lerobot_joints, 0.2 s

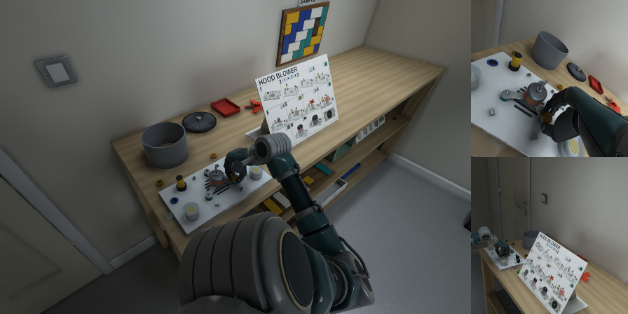R joints -36 15 81 114 55 -76 -12, 122 -588 928, 8 2 -100, 73 -68 5, 18, tips 15 32 124, 24 64 125, 6 65 125, -10 40 65, -21 39 60. Torso joints 761. Base. Head -83 43. Camera 59 -88 1488, 9 -73 -68, -99 -12 0
{"j1.pos": -36.0, "j2.pos": 14.5, "j3.pos": 80.6, "j4.pos": 114.3, "j5.pos": 55.3, "j6.pos": -76.5, "j7.pos": -12.4, "grip.pos": 19, "thumb_x.pos": 15.3, "thumb_y.pos": 31.9, "thumb_z.pos": 124.1, "index_x.pos": 24.1, "index_y.pos": 64.3, "index_z.pos": 125.4, "middle_x.pos": 6.3, "middle_y.pos": 65.3, "middle_z.pos": 125.4, "ring_x.pos": -9.8, "ring_y.pos": 39.9, "ring_z.pos": 65.3, "little_x.pos": -21.3, "little_y.pos": 39.3, "little_z.pos": 59.8, "t1.pos": 761.0, "forward.pos": 0.0, "left.pos": 0.0, "turn_left.pos": 0.0, "pan.pos": -83.0, "tilt.pos": 42.8}

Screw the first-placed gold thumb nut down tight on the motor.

{"j1.pos": -36.0, "j2.pos": 14.4, "j3.pos": 80.6, "j4.pos": 114.5, "j5.pos": 55.1, "j6.pos": -76.5, "j7.pos": -12.2, "grip.pos": 0, "thumb_x.pos": 19.4, "thumb_y.pos": 66.1, "thumb_z.pos": 107.6, "index_x.pos": 21.1, "index_y.pos": 46.3, "index_z.pos": 118.5, "middle_x.pos": 5.3, "middle_y.pos": 48.2, "middle_z.pos": 117.4, "ring_x.pos": -9.8, "ring_y.pos": 40.4, "ring_z.pos": 62.8, "little_x.pos": -21.2, "little_y.pos": 39.3, "little_z.pos": 57.7, "t1.pos": 761.0, "forward.pos": 0.1, "left.pos": -0.1, "turn_left.pos": 0.0, "pan.pos": -82.9, "tilt.pos": 42.8}
